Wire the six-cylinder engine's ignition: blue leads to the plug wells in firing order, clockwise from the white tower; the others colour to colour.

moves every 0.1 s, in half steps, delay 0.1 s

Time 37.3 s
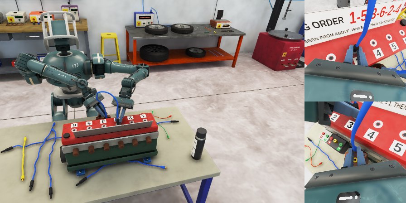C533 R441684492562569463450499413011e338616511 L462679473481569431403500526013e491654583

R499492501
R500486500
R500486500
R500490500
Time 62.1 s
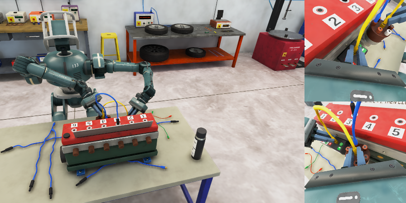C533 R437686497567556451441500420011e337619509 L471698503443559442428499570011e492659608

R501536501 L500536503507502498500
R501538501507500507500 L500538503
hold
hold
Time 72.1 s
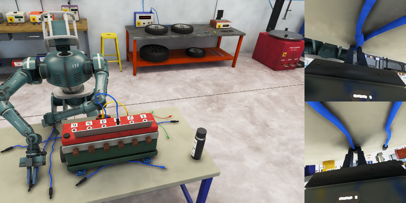C533 R358737416508570429599500511014e301660491 L341738534470571564410500457011e424685529

hold
hold
R502480504510500501500 L488478495493500496500
R501458514517502502500 L480456490484502494500
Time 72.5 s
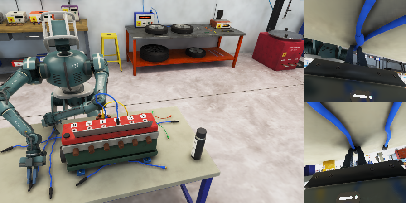C533 R358737416508571430599500511014e301659491 L341738534470571564410500457011e424684529

R498436536524510503500 L488432492481504491500
R497432560529518504500 L507420498481506491500
R500430572530526503500 L523414504484508494500
R497434578528528501500e495448506 L532418510487510494500
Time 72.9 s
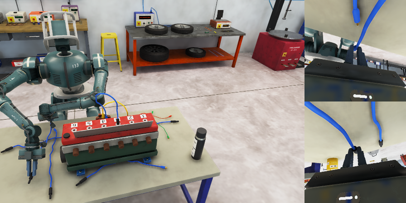C533 R359724424502582443600500503014e299648492 L339723533476580554408500460011e424672526

R498438579528530499500e496450507 L536422514488510495500
R498438579527532497500e495454509 L536422514488512495500
R501440579527532497500e498462509 L539424511488512495500
R503442578525532496500e498466509 L540426509488512495500
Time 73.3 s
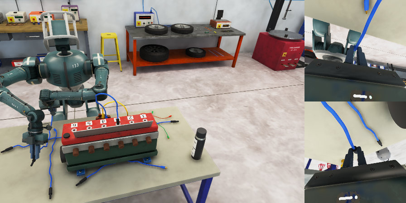C533 R359711441493591460598499481014e297638494 L347706535483586549405500467011e430660525

R509442573527532494500 L540428504488514495500
R513440569525532493500 L538430499487514496500
R520442558525532490500 L538434491486516495500
R525442552523532489500 L537438482486518495500e512446508
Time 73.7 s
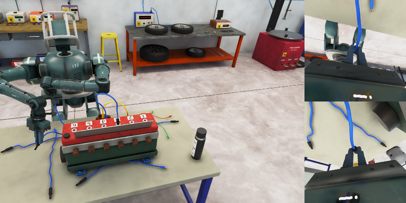C533 R361699456491597479591499459014e297633495 L355691535489590542403499476011e434650526

R531444544523532489500 L535440473484520497500
R536442538522532488500 L535444467483520498500
R543444530521532486500 L535448459481522497500e508440515
R548444522519532485500 L534450450481524497500e508436518
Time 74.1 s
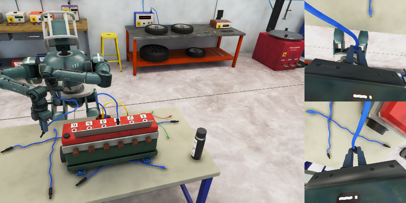C533 R368687464497600496579500439014e301630496 L362679530496595532400499490011e436639528

R556444513518532484500 L532452443480526498500e507434522
R561446507516532482500 L534458439479528500500e508446521
R565450502516532482500 L538464440477528501500e517448526
R567454501515532481500 L542470444476528503500e527460527
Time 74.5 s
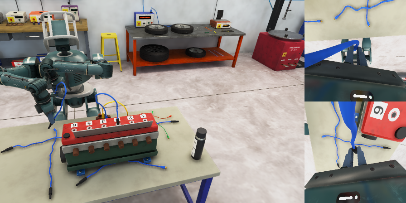C533 R380675467510599508563500422014e309628496 L369670518502598518400500509011e439627533

R569460501513532479500 L551478452472526504500
R571464502510532480500e534494507 L559484462471524506500
R574470502510532480500e530496508 L567490474472522507500
R574476502509532478500e527500506 L574494483471522509500
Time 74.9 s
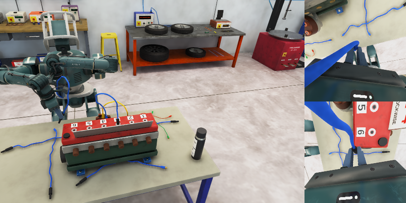C533 R394667467526596513543500410014e317627497 L380665508499600498404500527011e450625539

R574482502507534477500e521504503 L580502492469520510500
R575486503507534477500e520504502 L588508501468520512500
R577490505507532477500e519504503 L595514511470518513500
R577496505504532477500 L600518517468516514500e609570606
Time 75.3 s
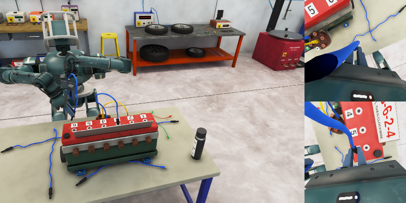C533 R410663467544589510521500402014e322628498 L397666507489597476409500541011e472633553

R574500505502532477500 L602522524468514514500
R574500505500532479500 L602524527470514516500
R575502503500530479500 L603526526470514519500
R575504503499530477500 L600528523470514519500
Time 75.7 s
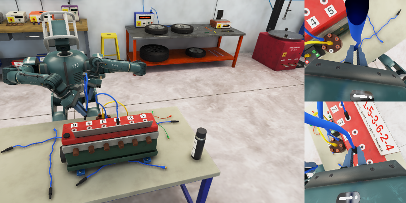C533 R425663468559581499498500400014e326629499 L418671512475587457414500551011e490649583

R572506500497530479500 L588530512470514519500
R567508501498528482500e533492517 L569530501474514517500
R550512499498518487500 L533530476482508511500
R532514497498510493500 L495528455490504505500
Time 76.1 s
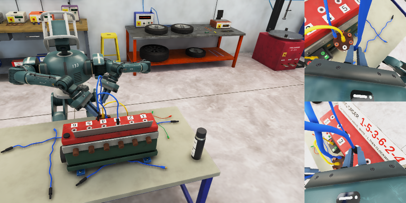C533 R440665468568572485478500402014e333629501 L435677513460573444419500558011e492655607

R515512495 L473522452
R508510497 L475516464
R503504500 L486508482
L494504492
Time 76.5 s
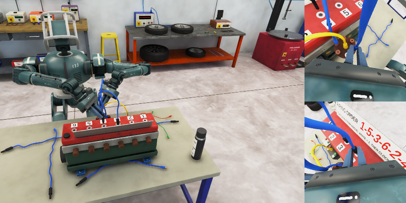C533 R443667467569571483475500403014e335630502 L431681505458571443420500559011e493657598

R501500501
hold
hold
hold
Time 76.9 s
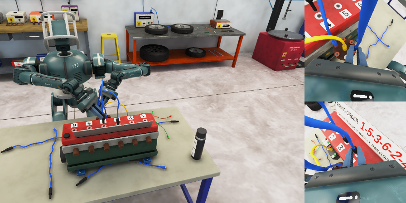C533 R444667467569571483476500403014e335630502 L431682504458571443420500559011e493657598

R499506499499500499500 L500502500500500506500
R499514499500500497500 L500506500502500510500
R499518499500500497500 L501510499503500508500
R499516499 L500512500503500506500
R499512499 L497510500
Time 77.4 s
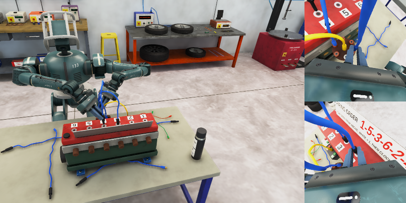C533 R443670467570569483476500403014e334632501 L431683504455569444420496559011e493658599

R500510500 L499510501
R500510500 L500510500
R500512500 L500510500
R500514500 L500510500501502499500
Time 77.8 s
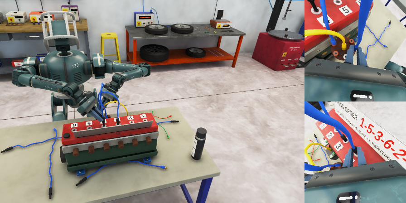C533 R443672467570569483476500403014e334633500 L431685504454569444419495559011e493658599

R501518501500500503500 L500510500
R501520501 L500512500503500500500
hold
hold
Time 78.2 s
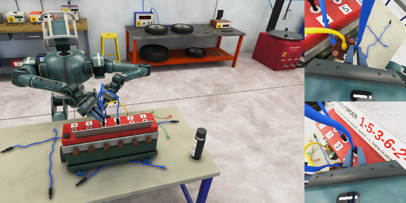C533 R443674467570570482476500403014e334634500 L431686504455569444420495559011e493659599

L500502500
R500504500
R500510500 L500506500503502500500
R501518499501500501500 L500510500504502498500
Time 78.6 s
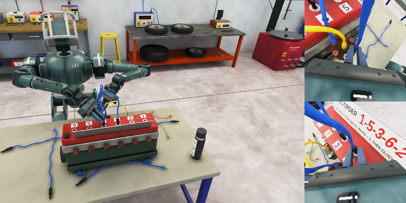C533 R443675467569570483476500403013e334634500 L431686504454570445420494559011e493659599

R503526500503500503500 L500514500
R501526501502500504500 L500518500506500497500
R501532501502500507500 L500520500
R501538501503498508500 L501522501507500498500
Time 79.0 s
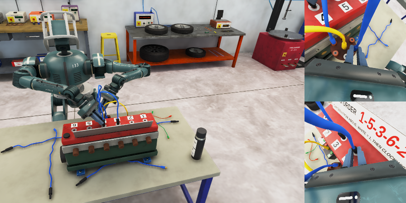C533 R443677467569570483475500403013e335635500 L431687504455571445420495559011e493659598

R501538501505498510500e516512503 L501524501e500496494
R501540501e513510504 L503526500
R503548503505500510500 L503528500508500500500
R503556503 L503532500
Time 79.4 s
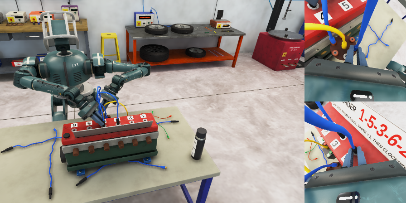C533 R443678467569570483476500403013e335636500 L431688504455570445420495559011e493658598

R503556503505498512500 L503534500
hold
hold
R501546501505500510500 L501526499508502500500
R501534501503500506500 L500520500504502501500
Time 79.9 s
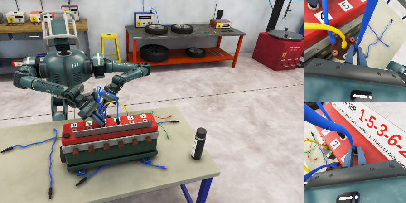C533 R443678467569570483476500403013e335636500 L431688504455570445420495559011e493658599

R501524501503500503500 L500514500501500501500
R500514500501500501500 L500506500
R500508500500500500500 L500502500501500501500
R500502500 L500498500
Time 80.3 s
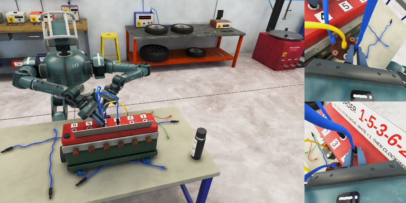C533 R443678467570570482476500403013e334635500 L431688504454569444420495559011e493658599

R500498500500500497500 L500496500499500501500
R499496499 L500494500
hold
hold
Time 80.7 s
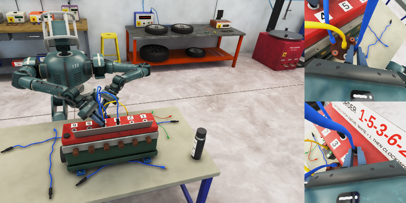C533 R443678467570569483476500403013e333635499 L431688504454569444420494559011e493658600

L500500500500500500500
hold
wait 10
R500496500499502499511 L500500500500500500511
hold
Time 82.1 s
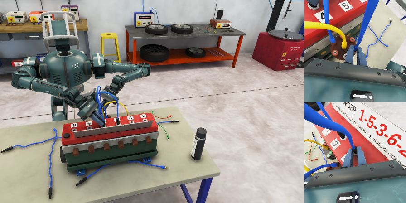C533 R443678467570569483476501403013e333635499 L431688504454569445420494559011e493658599

R500498500
hold
hold
hold
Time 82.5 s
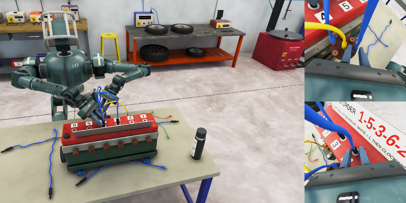C533 R443677467571569482475500403024e333635500 L431688504454569445420494559022e493658599

hold
hold
R486498504 L512486519497500500500
R469494507 L525470541
R450488511 L539458562499500499500
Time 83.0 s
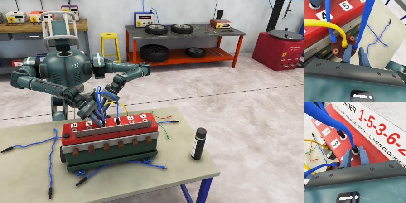C533 R441677467571568482475500403024e330633499 L433685508454569444420495559022e493657605

R438488515501498501500 L541458572503500497500
R424490512502494507500 L519470563512502492500
R416492513502492513500e429480492 L490490544521504486500
R413496510504488517500e433482496 L461510522527504482500
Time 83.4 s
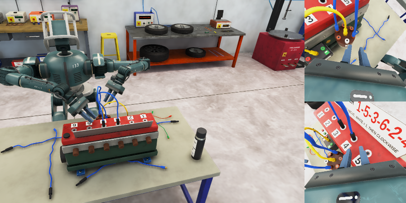C533 R426674470568571484478500402024e316629497 L437679520457575449420495560022e492655614

R414498509505486518522 L447522508530502479500
R417500509504486520500 L438528498533502476500
R421502507502488518500 L434530492533504476500
R427502507502488518500 L431532489531504477500
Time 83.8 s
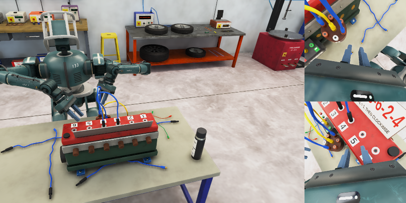C533 R409674473560580492487500401042e303627497 L425684521470590469421494561022e492655590

R428502505502486518500e463492505 L429534487531504477524e463484356
R428502505501486520500 L428536484531504477500e447482358
R429502504501486520500 L428534484530504476500e435484366
R427504504500486521500 L429536487530504476500e421488375
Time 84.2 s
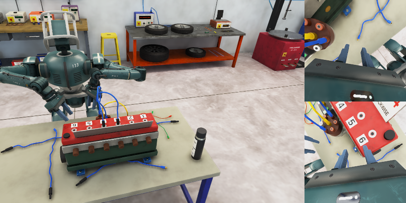C533 R394674474549587498497500400046e295625498 L410691518485598491421494562046e481652561

R424508504501486523500 L430536488530504476500e415492388
R420508506500486524500 L434536492530504476500e408494401
R414512506498484526500 L438536498530504476500
R407520505496482529500 L445540507530504476500e411496431
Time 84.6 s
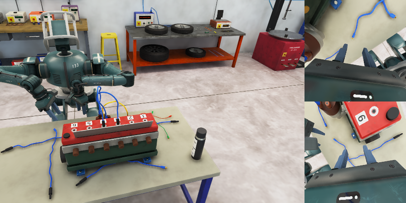C533 R377677475534594503507500400046e288625500 L396699517504599513422495563046e463650540

R401526505496480531500 L457540518526504477500e422484449
R401534508495480533500 L480536531520504481500e453492471
R404542508493480534500 L502532542515502486500e482504490
R411552509492482536500 L527532559
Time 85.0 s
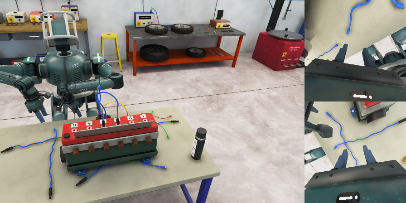C533 R357683477511599502521500402046e280625502 L391707523518594528423496564046e452649533

R415556507490482534500 L546528568503500497500
R420558506489482533500e482502505 L553524564500500497500
R419558503489482533500e486502504 L548524551501500496500
R421556498489482533500e490504502 L538522532505500494500
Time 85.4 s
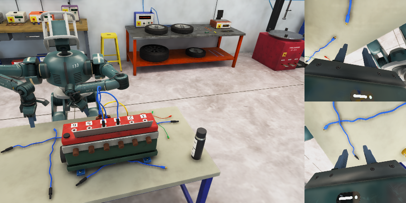C533 R339695478487599495534500406046e277626503 L401712535521594529423498564046e462652539

R420554496486482533500e490508502 L529520515510498492500
R423552493485482532500e492508500 L518520498512498489500
R424550491483482531500e486522498 L509518484515500486500e472496477
R424548488483482531500e478540494 L498516469518502484500e449484464
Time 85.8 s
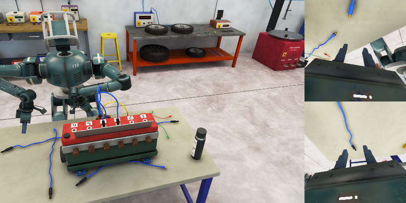C533 R323706477466592482546500411046e274628503 L406716536527589536422498563046e461653538

R424548486483482531500e473550494 L491516457519500482500e433480455
R426546484482482529500e474550496 L488516451522500482500e421478456
R428548484480482528500e473552500 L487518448522500482500e414482455
R433550485480484525500e476552500 L487522448519500482500e416500465
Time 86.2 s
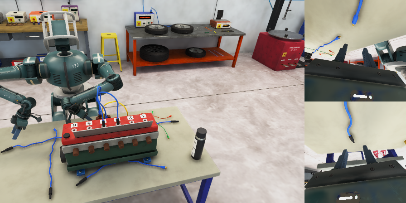C533 R308716475451580466557500418046e268639503 L404720526538578549422499563046e445649530

R443550486483486522500e477554501 L488526454516500485500e423514471
R464544492488490513500e490542499 L493532472511500491500e444512482
R484538497495496506500e501528496 L497534489e471512490
R497524497 L500524497
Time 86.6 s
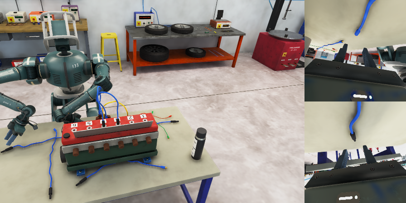C533 R299726473445571456563500422046e266647503 L402726520544571555422499563046e433652526

hold
R500504500500500500500
L499500501
hold
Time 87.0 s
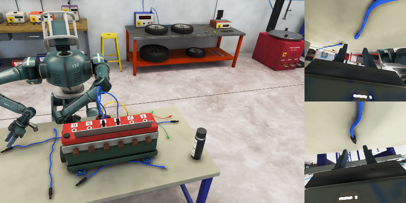C533 R299727473445571456563500422046e266648502 L402727520544571555422500563046e433653526

hold
R501504499504498496483 L500506500500502500482
R500512497507496493500e479512511 L501514501
R498520496508494488500e468520517 L503524503500500497500
R498528496508494488500e472522516 L503530503
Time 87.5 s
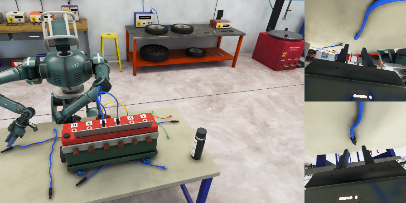C533 R299729473448574457564500423031e263650504 L402729520544571554423500563030e432654525

R500532497507496493500e481526510 L501532501
R500532500e492532503 L500532500
R500524500e497524500 L500524500
R500516500 L500516500
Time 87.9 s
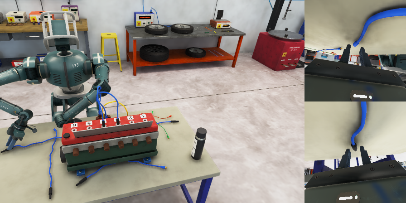C533 R299735472453578459566500425029e261656505 L402736520545571555422500563028e431658525

L501508499
R500502500
L500500500
R500500500500500500471 L500500500500500500472
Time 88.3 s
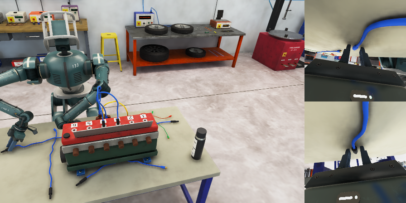C533 R299736472453578458566500425029e261656505 L402737520545571555423501563028e431659525

hold
L500500500
hold
hold
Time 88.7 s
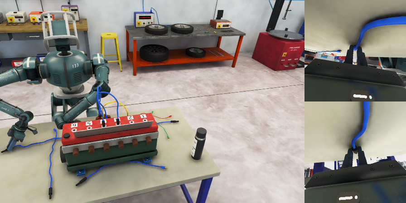C533 R299736472453578459566500425015e261656505 L402737520545571555423501563011e431659525

hold
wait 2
R504476504507500493500 L496476496495500506500
R510450509512502487500 L493452493486498512500
R516426515517506481500 L489440498477490517500
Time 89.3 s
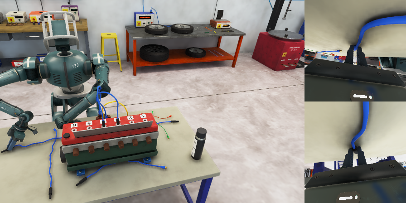C533 R299733472455580461566500425014e258654507 L402734520543573553422500563011e434655526

R519418517519510479500 L487442502475482518500e554440521
R521414519517514478500 L485444505473478518500
R521416519516516479500 L483448507474476517500
R524418519516516479500e489468515 L485452508472474516500
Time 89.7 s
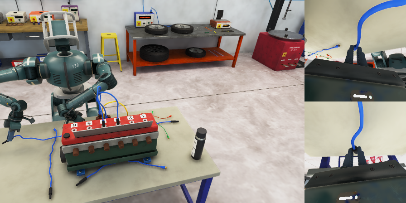C533 R304716476466590474560499420014e252648512 L399722520527587542415501553011e445643531

R522418517516518479500 L486454506472474516500
R522418517514518478500 L488454508472474513500
R525422517514518478500 L488456508474474511500
R529424515513518479500 L490456505472472510500
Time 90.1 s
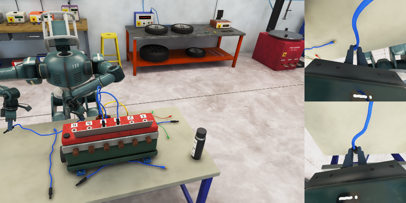C533 R308699480478597487549499413014e251643515 L396713522511596527407501536011e455635538

R535428512512518478500 L493456502471472509500
R537430509510518477500 L496456499471472506500e526458537
R543434506510518477500 L498458496472472504500e519456536
R550438504510518477500 L502458491472472504500
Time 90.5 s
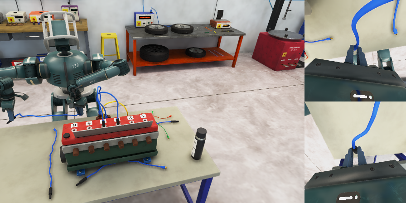C533 R316684482493600497537499407014e252639515 L395703522502600508401501516011e461627545

R555442501510518477500 L507460490473472503500
R562448497507520477500e522476488 L511460488473472500500
R568452494506520476500e526476486 L513460485473470497500
R576458490506520476500e529482483 L517460481473470497500
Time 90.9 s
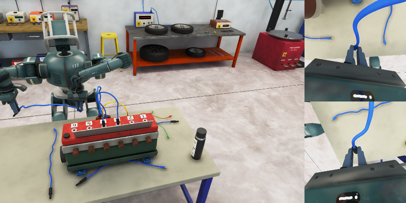C533 R328673482510599502524500403014e257634512 L396695520501599489400500495011e463619552

R581462487504522474500e534486480 L520462478476468497500
R588470483504522474500e539486478 L524464476476468494500
R591472480503522476500 L528466474476468494500
R594478477502522474500 L528468474475468491500
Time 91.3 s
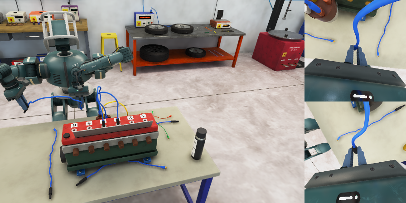C533 R345665478528596503509500400014e265631507 L401687515509596472404500472011e463614557

R596480477500522473500 L531470474477468490500
R599484474499522475500 L531472474478468488500
R602488471499522475500e547492481 L531472474478468488500
R605496468499522475500 L534476474479468487500
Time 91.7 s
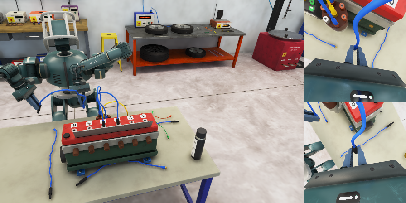C533 R365661473544590497493500400014e275630502 L407681510523589460413500451011e460609559

R606502466496524475500 L534480474481468485500
R610510462494524473500 L535486473481468485500
R611514460493524475500e566504481 L540490471482468484500e466482490
R610518459493524475500e571502484 L551494465484468482500
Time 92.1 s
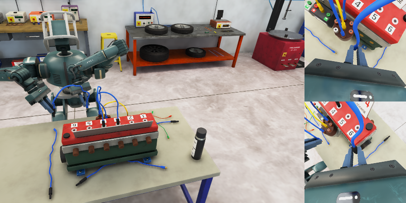C533 R387662465558580486476500403014e288631497 L414677504541580456427500432011e454605557

R604520462493522478500e572504486 L560500460485472484500
R576522472495514485500 L567512455491482489500
R544520484495508493500 L567522453495492493500
R519514490 L555522460
